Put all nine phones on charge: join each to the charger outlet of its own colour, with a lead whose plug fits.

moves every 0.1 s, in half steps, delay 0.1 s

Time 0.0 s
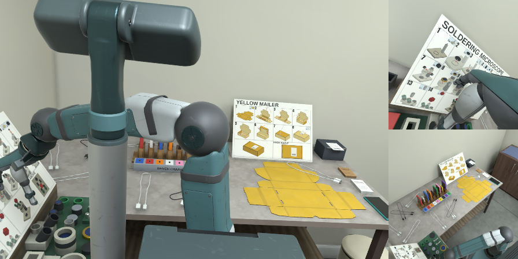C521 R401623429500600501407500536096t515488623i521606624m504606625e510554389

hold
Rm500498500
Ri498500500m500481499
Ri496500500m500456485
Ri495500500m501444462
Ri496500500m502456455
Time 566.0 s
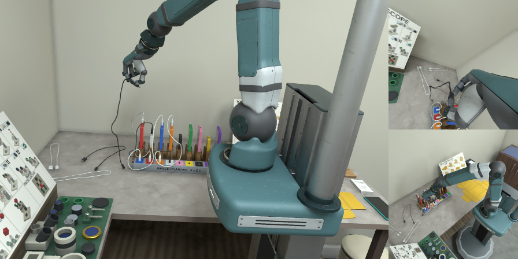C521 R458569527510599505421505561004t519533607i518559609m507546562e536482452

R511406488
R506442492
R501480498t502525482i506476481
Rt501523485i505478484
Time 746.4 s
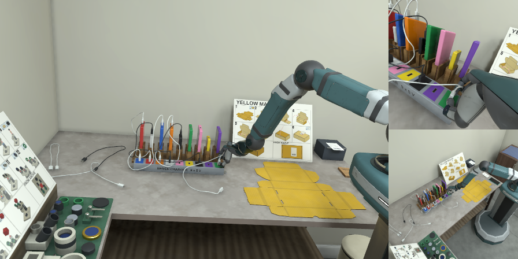C521 R547669581459591500486494599003t521534607i518560608m507545563e601548517

R500500500500500500500t497494500i499506499m500499510
Rt497491500i499508499m500500509
Rt496490501i498509500
Rt498494500i499507501
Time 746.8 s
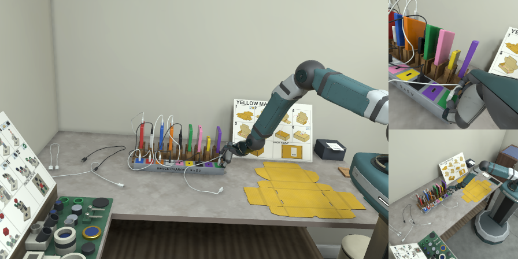C521 R547669581459591500486494599010t518529607i518565607m507544573e601548517

Rt499499499i499505501
R498492499t500501499i499504501
R508460498
R519426494500502500500
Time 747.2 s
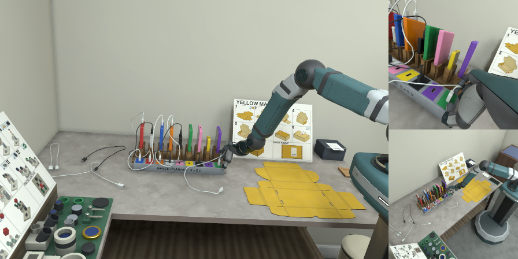C521 R548667581459591500486494599016t517526607i517570608m507544574e602547517

R525414478i500498500
R522418460i500497500
R518422449499496498500i500496500
R515430445i500497499
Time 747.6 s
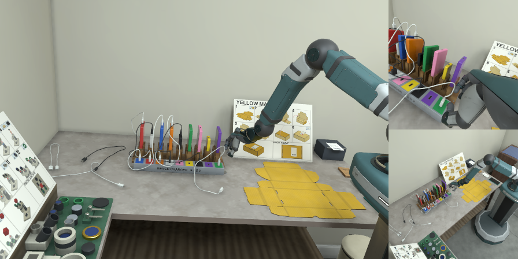C521 R552649575458591500487494599015t517526607i517569608m507544574e605530513

R508458464
R500486485
hold
hold
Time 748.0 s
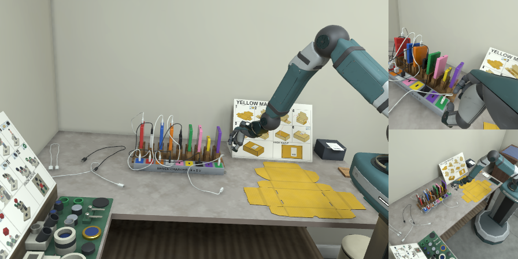C521 R554642569459591499485494599014t517526607i517567607m507544574e608520507

R499500498500500500500
hold
R499508496503494495500t500499500i500502500
R498522486507484488500
